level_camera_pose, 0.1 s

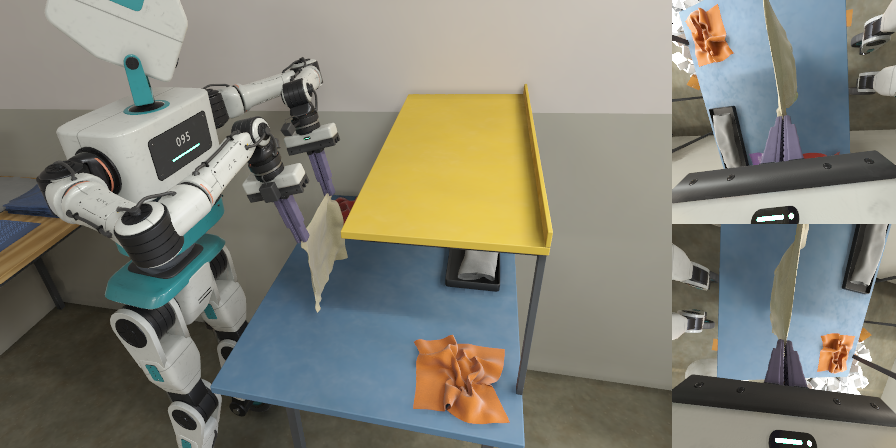R -128 576 906, 27 96 1, 93 -26 -27, 3. L -69 576 1115, 21 96 -15, -93 25 26, 2. Base. Camera 841, -4 52 85, 100 9 0
R468644477527596501593474473003 L483644529521596485407525526002 B500500500

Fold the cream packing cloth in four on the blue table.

R474644474538592498589463474006 L489644526533593482410536525000
